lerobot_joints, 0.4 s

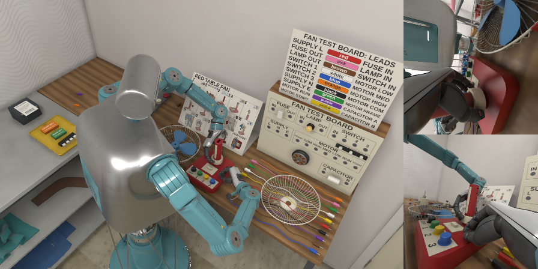R joints 26 42 -47 87 130 -47 -63, 394 -92 53, -22 72 -66, 57 65 51, 0, tips 15 41 124, 22 50 125, 4 50 124. L joints 90 12 -125 65 -21 64 15, 428 2 66, 8 -59 -81, 99 13 0, 50, tips 15 -12 124, 21 -77 125, 3 -77 125. Torso joints 349. Base. Camera -235 -810 1281, 41 57 -71, 83 -56 2
{"right_j1.pos": 25.7, "right_j2.pos": 41.7, "right_j3.pos": -46.8, "right_j4.pos": 87.2, "right_j5.pos": 130.3, "right_j6.pos": -46.9, "right_j7.pos": -63.3, "right_grip.pos": 0, "right_thumb_x.pos": 14.6, "right_thumb_y.pos": 41.0, "right_thumb_z.pos": 123.7, "right_index_x.pos": 21.9, "right_index_y.pos": 50.4, "right_index_z.pos": 125.1, "right_middle_x.pos": 4.0, "right_middle_y.pos": 49.6, "right_middle_z.pos": 124.3, "left_j1.pos": 90.2, "left_j2.pos": 12.2, "left_j3.pos": -124.6, "left_j4.pos": 65.2, "left_j5.pos": -20.8, "left_j6.pos": 64.1, "left_j7.pos": 15.1, "left_grip.pos": 52, "left_thumb_x.pos": 15.2, "left_thumb_y.pos": -12.1, "left_thumb_z.pos": 124.3, "left_index_x.pos": 21.5, "left_index_y.pos": -76.5, "left_index_z.pos": 125.5, "left_middle_x.pos": 3.4, "left_middle_y.pos": -77.2, "left_middle_z.pos": 125.4, "t1.pos": 349.2, "forward.pos": 0.0, "left.pos": 0.0, "turn_left.pos": 0.0}

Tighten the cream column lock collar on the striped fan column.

{"right_j1.pos": 25.8, "right_j2.pos": 41.5, "right_j3.pos": -47.0, "right_j4.pos": 86.8, "right_j5.pos": 130.1, "right_j6.pos": -47.0, "right_j7.pos": -63.2, "right_grip.pos": 0, "right_thumb_x.pos": 15.4, "right_thumb_y.pos": 42.9, "right_thumb_z.pos": 122.9, "right_index_x.pos": 21.4, "right_index_y.pos": 48.2, "right_index_z.pos": 124.3, "right_middle_x.pos": 3.9, "right_middle_y.pos": 49.6, "right_middle_z.pos": 124.0, "left_j1.pos": 90.0, "left_j2.pos": 11.9, "left_j3.pos": -124.5, "left_j4.pos": 64.2, "left_j5.pos": -20.7, "left_j6.pos": 64.6, "left_j7.pos": 14.9, "left_grip.pos": 55, "left_thumb_x.pos": 15.2, "left_thumb_y.pos": -10.2, "left_thumb_z.pos": 124.3, "left_index_x.pos": 21.8, "left_index_y.pos": -78.5, "left_index_z.pos": 125.5, "left_middle_x.pos": 3.3, "left_middle_y.pos": -79.4, "left_middle_z.pos": 125.6, "t1.pos": 349.0, "forward.pos": -0.1, "left.pos": 0.2, "turn_left.pos": 0.0}
